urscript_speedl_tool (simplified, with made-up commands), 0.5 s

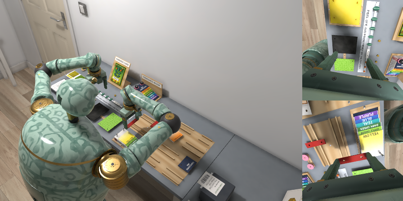R -107 1013 943, 1 100 0, -66 1 -75, 80. L -311 936 1132, 0 100 1, 77 0 64, 88. Base. Camera 1096, 0 67 74, 100 0 0

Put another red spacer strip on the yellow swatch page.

right: speedl(in_tool([-0.014, 0.124, 0.001, 0.02, 0.00, 0.00]), a=5)
right: rq_move(82)
left: speedl(in_tool([0.000, 0.000, 0.000, 0.00, 0.00, 0.00]), a=5)
left: rq_move(52)
set_base([0.000, 0.000, 0.000])
